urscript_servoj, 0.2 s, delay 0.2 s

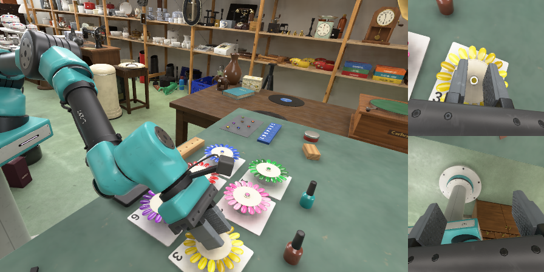R joints -8 13 118 -25 55 23, 498 -297 223, 0 0 -100, 0 -100 0, 94. L joints -29 80 49 -70 23 -117, 888 -220 63, 72 -21 -66, -28 -96 0, 25. Camera 890 -495 401, -12 88 -47, 98 17 7
servoj([-0.1375, 0.2313, 2.0515, -0.4293, 0.9543, 0.4051]) # right
rq_move(0) # right
servoj([-0.5000, 1.4045, 0.8578, -1.2140, 0.4061, -2.0434]) # left
rq_move(188) # left

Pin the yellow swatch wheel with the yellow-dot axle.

servoj([-0.5133, 1.2596, 1.0478, -1.3135, 0.4019, -1.9258]) # left
rq_move(81) # left
